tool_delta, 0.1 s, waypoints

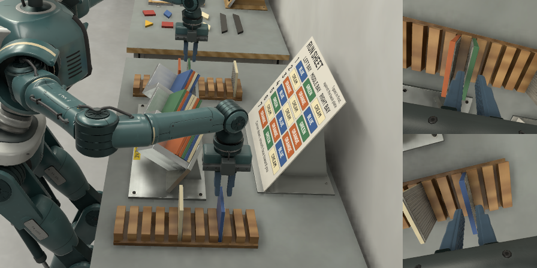R 111 850 1084, 1 100 0, 100 -1 4, 18. L 18 850 1822, 0 100 0, 100 0 4, 18. Base. Camera 982, 4 54 84, 100 -7 0

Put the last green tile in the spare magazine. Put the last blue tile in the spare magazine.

R496499521501501499500 L496500522500499499500 B501501500
